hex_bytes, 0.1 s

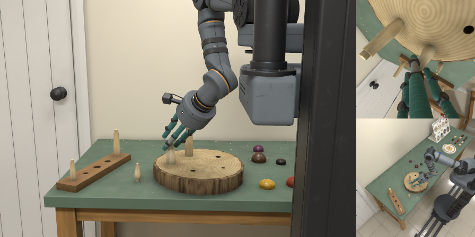R -27 334 1159, -46 70 54, 46 71 -53, 38. Base. Camera 1274, 0 22 98, 100 0 0

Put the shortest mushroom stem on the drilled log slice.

8017C97CA800800800B43800800800
